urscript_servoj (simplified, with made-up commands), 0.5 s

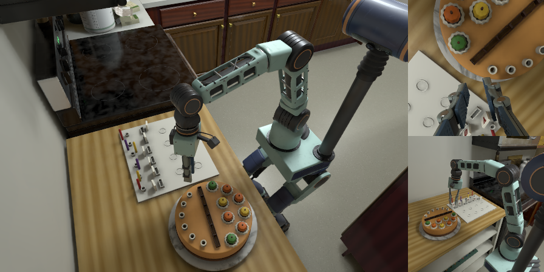R joints -19 16 -11 85 9 76 41, 517 114 1031, 5 10 -99, 56 82 11, 26. Torso joints 228. Base. Camera 673 581 1759, -27 -61 -75, -92 39 1
servoj([-0.3283, 0.2794, -0.1933, 1.4812, 0.1546, 1.3261, 0.7082])
rq_move(206)
set_torso([0.228])
set_base([0.000, 0.000, 0.0000])

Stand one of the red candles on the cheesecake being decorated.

servoj([-0.2354, 0.4089, -0.2815, 1.3378, 0.3192, 1.3173, 1.0691])
